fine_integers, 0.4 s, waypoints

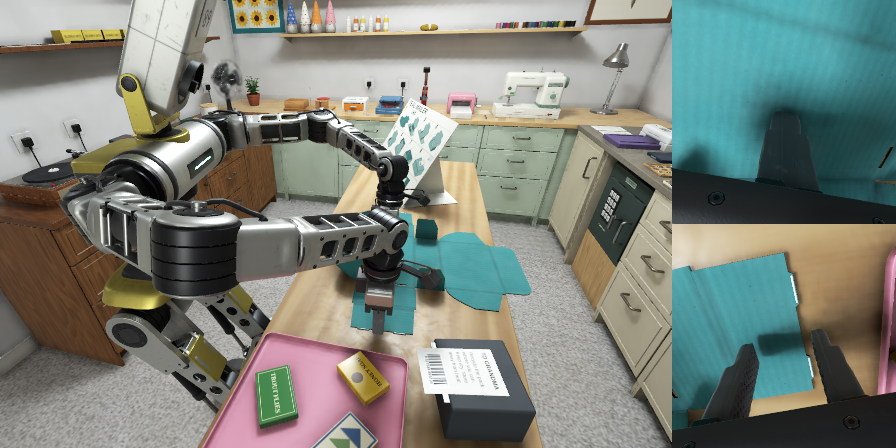R 497 -185 24, 0 8 -100, -10 -99 -8, 44. L 523 61 16, -2 -21 -98, -10 -97 21, 0. Base. Camera 465 -660 514, -9 86 -51, 100 9 -2
49743,-18529,2383,-30580,1576,-7,4407,52273,6089,1598,29287,-1490,-176,0,0,0,0

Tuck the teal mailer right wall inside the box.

49895,-17974,1185,-30564,1581,-49,4407,52322,6047,-380,29312,-1634,-214,0,-14,-4,-1
